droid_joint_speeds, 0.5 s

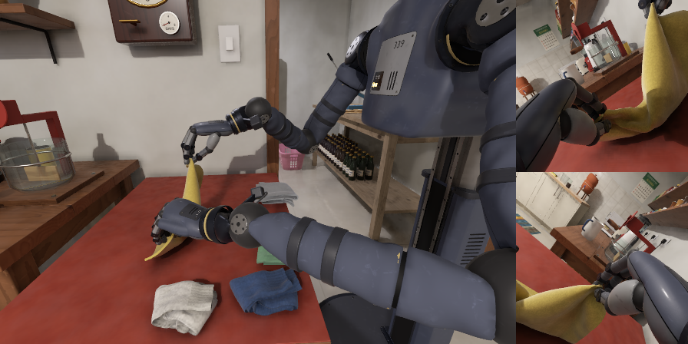R joints 25 19 -39 115 -5 -65 36, 582 -56 975, 48 9 -87, 85 19 49, 0, tips 16 48 122, 22 60 126, 4 50 123, -12 50 122, -28 52 110. L joints 17 33 -39 96 5 -16 41, 599 106 865, 51 -38 -77, -75 25 -62, 0, tips 16 -42 123, 20 -56 126, 4 -54 124, -13 -49 122, -28 -52 110. Torso joints 734. Base. Camera 417 548 1161, -1 -94 -35, -100 2 -3

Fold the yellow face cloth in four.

[-0.31, 0.05, 0.00, 0.10, -0.29, 0.13, 0.23, 1.00, 0.000, 0.000, 0.000, 0.000, 0.000, 0.000, 0.000, 0.000, 0.000, 0.000, 0.000, 0.000, 0.000, 0.000, 0.000, -0.03, -0.01, 0.00, 0.01, -0.06, -0.01, -0.04, 1.00, 0.000, 0.000, 0.000, 0.000, 0.000, 0.000, 0.000, 0.000, 0.000, 0.000, 0.000, 0.000, 0.000, 0.000, 0.000, 0.001, 0.000, 0.000, 0.000]
